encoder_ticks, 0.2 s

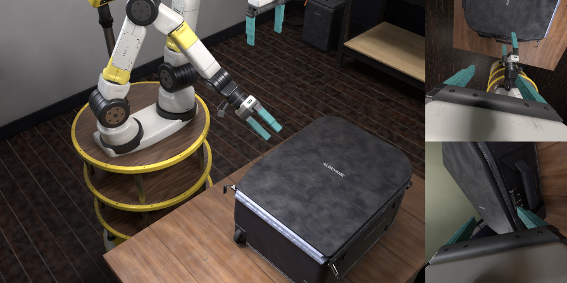R joints -82 31 -35 125 58 -24 -97, 540 225 300, 81 24 -54, -58 18 -79, 110. L joints 4 0 -1 70 -10 109 -9, 432 277 617, 0 0 -100, 0 -100 0, 110. Camera 1351 -655 1333, -59 45 -67, 63 77 -4
1115,2405,1650,3468,2710,1778,941,110,2097,2046,2034,2847,1938,3286,1948,110

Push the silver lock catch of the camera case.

1043,2453,1588,3500,2792,1726,842,110,2097,2046,2034,2848,1938,3285,1949,110
